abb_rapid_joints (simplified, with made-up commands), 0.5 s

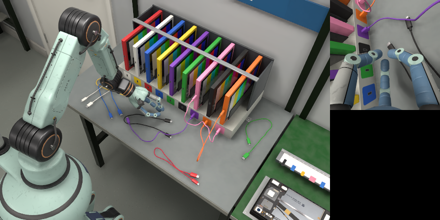R joints -10 40 121 85 -51 155, 456 -108 66, 32 -72 -62, -42 48 -77, 13, tips 0 -14 147, 13 7 147, -12 7 147. Torso joints 281. Base. Camera -226 -678 1205, 48 38 -79, 61 -79 -1
MoveAbsJ [-10.0,39.9,121.5,84.6,-51.3,155.0], v10, fine, tool0;
g_MoveTo 12.8;
Set_thumb [0.0,-14.5,146.6];
Set_index [12.6,7.1,146.5];
Set_middle [-12.4,6.9,146.6];
Set_torso [280.8];
Set_base [0.0,0.0,0.0];

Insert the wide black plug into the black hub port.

MoveAbsJ [-9.2,40.2,120.4,87.3,-46.8,163.8], v40, fine, tool0;
Set_thumb [0.0,-14.5,146.3];
Set_index [12.7,6.9,146.8];
Set_middle [-12.7,7.1,146.7];
